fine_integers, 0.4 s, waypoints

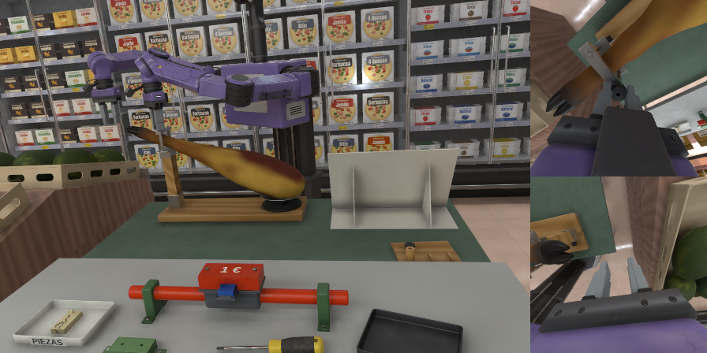R 569 -302 1173, 0 1 -100, 58 -82 0, 33. L 500 -78 1153, 0 0 -100, 19 98 0, 27. Base. Camera 1245 1258 1383, -65 -70 -29, -71 70 -9
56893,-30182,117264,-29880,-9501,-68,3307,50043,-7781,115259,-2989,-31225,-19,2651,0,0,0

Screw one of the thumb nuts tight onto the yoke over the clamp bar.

56917,-30149,117272,-29882,-9507,-69,3307,50048,-7794,115333,-17604,-25977,-67,24,5,0,-1
